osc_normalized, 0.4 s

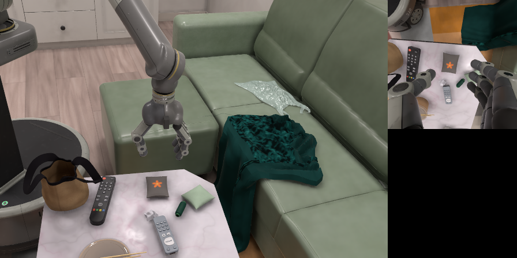R 13 -674 599, -1 1 -100, 63 -78 -1, 78, tips 0 -52 176, 30 50 178, 0 50 178, -30 50 178. Camera -723 -1076 1303, 74 31 -60, 43 -90 8

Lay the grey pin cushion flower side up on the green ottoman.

[-0.143, -0.102, -0.172, -0.001, 0.002, -0.132, -0.04, 0.000, 0.000, 0.000, 0.000, 0.000, 0.000, 0.000, 0.000, 0.000, 0.000, 0.000, 0.000]
